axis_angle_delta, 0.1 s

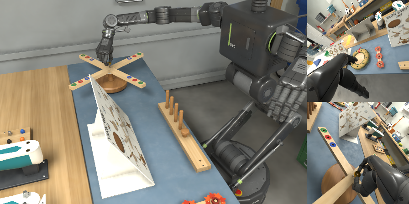R 549 -449 133, 0 2 -100, 69 73 2, 8, tips 17 30 107, 18 62 108, 6 44 66, -10 42 59, -22 41 53. L 362 463 384, 0 0 -100, -96 -29 0, 96, tips 15 12 123, 21 -106 124, 4 -106 125, -13 -107 122, -28 -104 102. Base. Camera 990 866 852, -39 -72 -58, -88 47 0

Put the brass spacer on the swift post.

right position: 0.0 0.0 -0.3; rotation: -0.86 0.50 0.00 0.5; gripper: 0.0; thumb: 0.0 0.2 -0.1; index: 0.1 -0.4 -0.2; middle: 0.0 0.0 0.0; ring: 0.0 0.0 0.0; little: 0.0 0.1 -0.1
left position: 0.0 0.0 0.0
base: 0.0 0.0 0.0
